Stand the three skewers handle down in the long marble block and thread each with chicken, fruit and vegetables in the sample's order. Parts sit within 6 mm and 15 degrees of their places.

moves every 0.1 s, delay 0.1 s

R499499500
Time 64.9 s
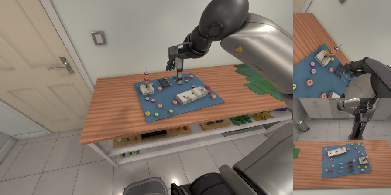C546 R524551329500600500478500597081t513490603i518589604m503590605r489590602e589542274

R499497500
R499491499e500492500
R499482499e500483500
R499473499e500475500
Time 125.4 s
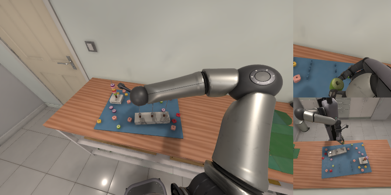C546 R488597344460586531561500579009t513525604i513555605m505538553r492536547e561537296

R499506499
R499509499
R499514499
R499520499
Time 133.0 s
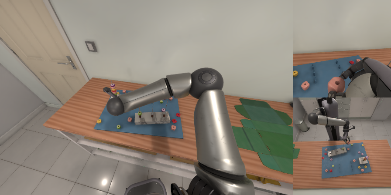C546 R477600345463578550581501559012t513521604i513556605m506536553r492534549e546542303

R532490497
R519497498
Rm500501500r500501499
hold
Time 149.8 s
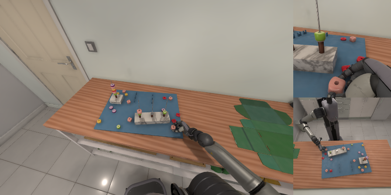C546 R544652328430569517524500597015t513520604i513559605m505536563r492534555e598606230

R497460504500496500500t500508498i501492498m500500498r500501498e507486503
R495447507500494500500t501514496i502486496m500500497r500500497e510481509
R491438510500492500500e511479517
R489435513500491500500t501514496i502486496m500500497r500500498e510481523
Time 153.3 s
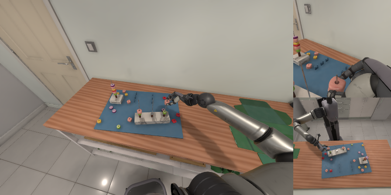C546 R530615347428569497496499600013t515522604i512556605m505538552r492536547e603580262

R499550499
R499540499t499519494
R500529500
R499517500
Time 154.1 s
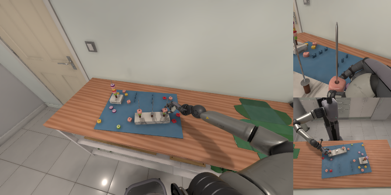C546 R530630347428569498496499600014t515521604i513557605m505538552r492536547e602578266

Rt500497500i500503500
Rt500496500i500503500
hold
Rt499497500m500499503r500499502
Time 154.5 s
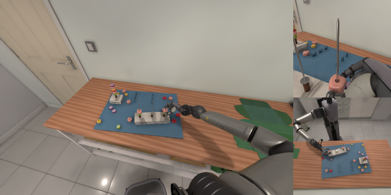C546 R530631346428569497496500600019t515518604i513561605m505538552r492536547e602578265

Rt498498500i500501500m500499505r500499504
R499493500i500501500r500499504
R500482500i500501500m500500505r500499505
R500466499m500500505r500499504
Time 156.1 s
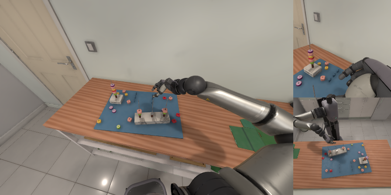C546 R502585340432574498496499600022t513515604i513563605m505537562r492534555e594558277

R434520485500500495500e455466541
R437527485500500495500e450474541
R440534486500500495500e446482541
R446542487500500495500
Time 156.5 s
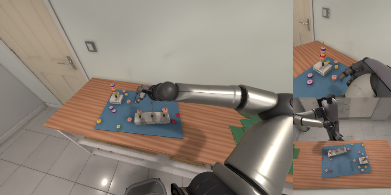C546 R478594334438579498496500600022t513515604i513563605m505537562r492534555e578548291

R453550489500500495500
R462556491500500495500
R471561493501500495500
R477564494501500495500e462532527
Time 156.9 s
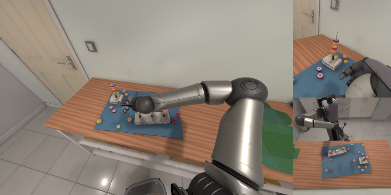C546 R466610332443582497496500600022t513515604i513563605m505537562r492534555e561551303

R481566495501500495500e463536523
R482565495500500495500e466540520
R483562496500500495500
R484553496500500496500
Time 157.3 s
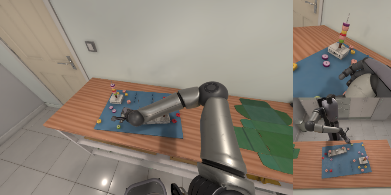C546 R459635330448586498496500600022t513515604i513563605m505537562r492534555e549563310

R486541497
R490527497
hold
hold
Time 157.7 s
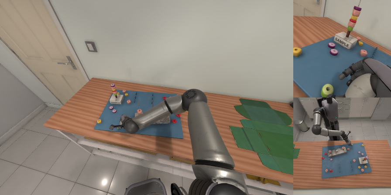C546 R455646329450587498495500600022t513515604i513563605m505537562r492534555e542571312

hold
hold
hold
R497504500500501500500
R495509500
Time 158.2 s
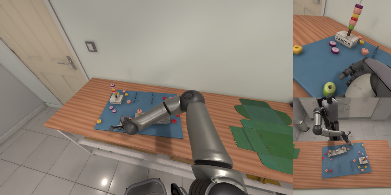C546 R455647329450587498495500600022t513515604i513563605m505537562r492534555e542571312

R493513500
R492514499t500504500i500497500
R493512499t500505500i500496500
R496509499i500496500
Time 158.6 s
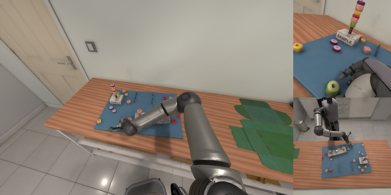C546 R453651330450586498496500600020t513517604i513562605m505537562r492534555e539575313

Rt500504500i500496500
R498502499i500496500
R499500499t500503500i500496500
R500498499t500503500i500496500
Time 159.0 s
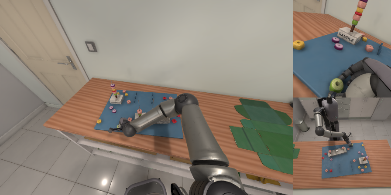C546 R452653330450586498496500600013t513521604i513557605m505537562r492534555e538576313

R502488499t500502500i500498500
R505477500500501500500t500508498i501492498m500500498r500500499
R512464500500507500500t501513496i502487496m500500497r500500497e515478498
R521457501500514499500t501514496i502486496
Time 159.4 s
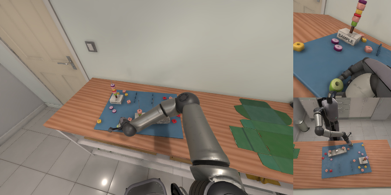C546 R453649330450586499497500600011t513523604i513556605m506537561r492534555e540571312

R530455501500520499500t501515496i502485496m500500497
R537456502500523500500r500500498
R542460502500524500500m500500497r500500498
R544462503500524500500r500500498
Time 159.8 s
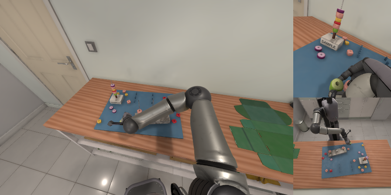C546 R465632331451586511523500597010t513524604i513554605m506537558r492534551e548562310

R546464503500525499500
R546464503500525499500m500500498r500500498e529483487
R546464503500525500500e529486486
R546464504500524500500
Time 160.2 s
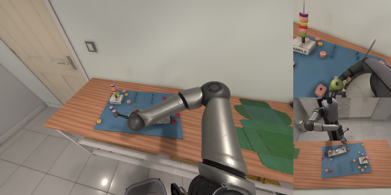C546 R479621333456587523546500589010t513524604i513554605m506537556r492534549e558556306

R546464504500524500500m500500498r500501498
R546464504500524499500
R545464505500525499500
R543465507500524499500
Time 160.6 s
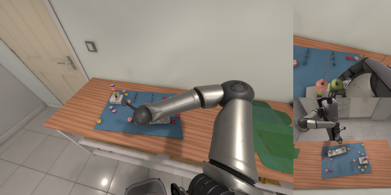C546 R495609335464587535569500572010t513524604i513554605m506537554r492535547e567551300

R538467513500523500500m500501499r499501500
R530471520500521500500
R517479524500515500500
R504488524500509499500
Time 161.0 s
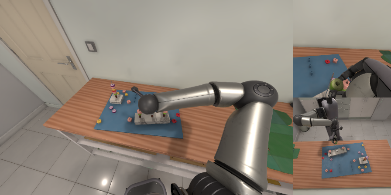C546 R509598341475587543587501550010t513524604i513554605m506538553r491536547e571548297

R498495517
hold
hold
hold
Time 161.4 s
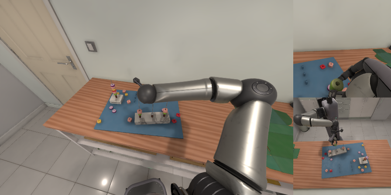C546 R509597345477587544588500547010t513524604i513554605m506538552r491536547e570547297

hold
hold
R498500498t501522492i504478491m500500501
R497501497t502528488i505473487
R497502497i505473487e501505502
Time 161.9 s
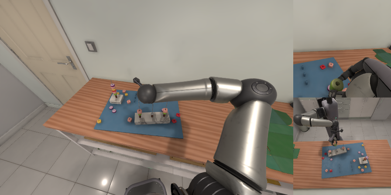C546 R509597345477587544588500547009t513524604i513554605m506538553r491536547e569547297

R498503498t503529487i505472486e501505502
R499506499500500501500m500500499
R499509499
R499514499
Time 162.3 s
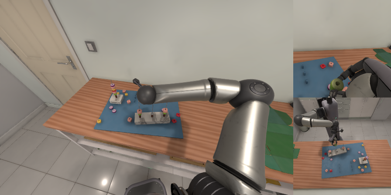C546 R509598345476587544588500547008t512525604i514554605m506538553r491536547e570549298

R499519499
R499533499
R499547499
R499557500
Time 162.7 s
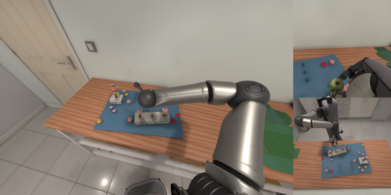C546 R508608345476586545588500547008t513525604i514554605m506538552r491536547e569552301

R499561500
R499562500
R499559499e489528513
R499548499
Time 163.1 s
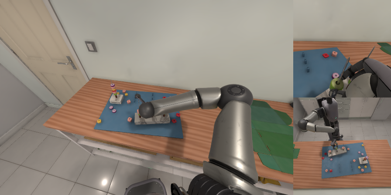C546 R508627345476586544588500547008t513525604i514554605m506538552r491536547e565560305

R499533499
R499519499
Rt503522492i503478491
Rt501508498i501492498
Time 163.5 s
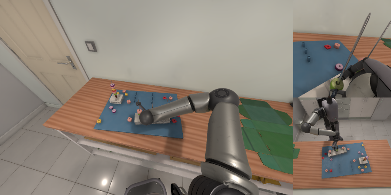C546 R508635345476586544588500547008t513525604i513554605m506538552r491536547e563564306

R499502499t500499500i501501500
Rt499498500i501502500
Rt499497500i501503500
Rt499497500i500503500
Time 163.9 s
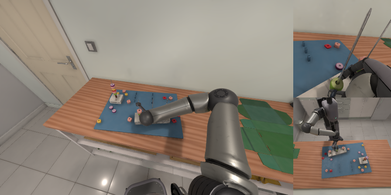C546 R508635345476586544588501547012t514523604i514557605m506538552r491536547e563564306

Rt499495500i499505500m500499504r500499504
Ri499503500m500498506r501498505
Rm500499507r501498505
R500493498t499494500i499505500m499500505r500499504
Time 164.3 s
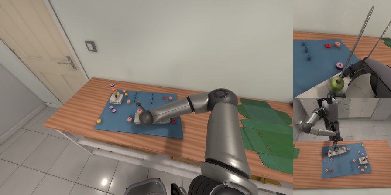C546 R508635345476587544588501547018t513518604i513561605m506536558r492534552e563564306

R502483496t500494500m499500504r500500503
R504468493500499499500
R506453491i500502500
R509442490499498499500r500500501
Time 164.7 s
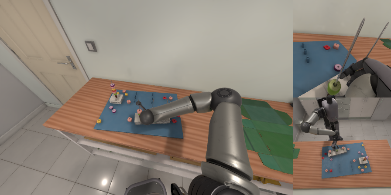C546 R510627343476587544588500548026t513512604i513566605m505536562r492534555e566559304

R512436491498498499500
R516436495498498499500e529482475
R520439502498498498500
R525451513498498498500
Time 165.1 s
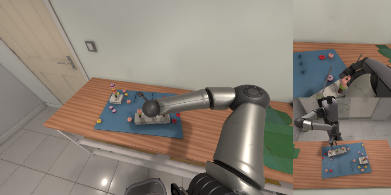C546 R515606341476588541587500550027t513512604i513566605m505536562r492534555e576553295

R530469525498498498500
R533490536498497499500
R535509544498497499500
R535523548498497499500
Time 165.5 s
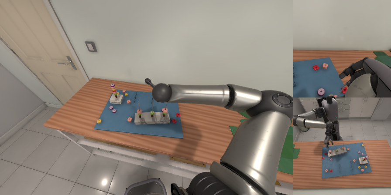C546 R524599350476589538585500552027t513512604i513566605m505536562r492534555e583554290

R535532547499498498500
R533537545499498498500
R531541543499498498500
R529544542498497498500
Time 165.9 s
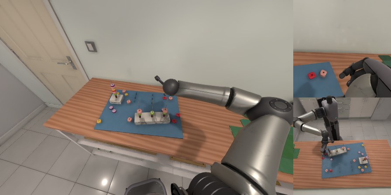C546 R537611368477591535584500555027t513512604i513566605m505536562r492534555e584559290

R528547540
R527549539499497498500
R525551538499497499500
R522550536498497499500e481522520
